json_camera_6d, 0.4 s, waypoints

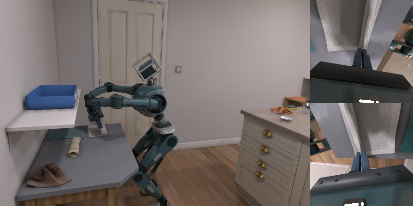R -492 141 1843, 30 90 31, -91 37 -20, 4. L -425 188 1661, 30 90 32, 91 -38 19, 4. Base. Camera 1426, 4 -97 -24
{"right": {"position": [-0.492, 0.141, 1.843], "rotation": [0.301, 0.224, -0.927, -0.906, 0.371, -0.204], "gripper": 0.004}, "left": {"position": [-0.425, 0.188, 1.661], "rotation": [-0.294, -0.235, 0.926, 0.907, -0.376, 0.192], "gripper": 0.004}, "base": [0.000, 0.000, 0.000]}

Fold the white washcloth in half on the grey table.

{"right": {"position": [-0.524, 0.164, 1.837], "rotation": [0.300, 0.229, -0.926, -0.883, 0.435, -0.178], "gripper": 0.004}, "left": {"position": [-0.454, 0.210, 1.657], "rotation": [-0.294, -0.236, 0.926, 0.879, -0.447, 0.166], "gripper": 0.004}, "base": [0.000, 0.000, 0.000]}
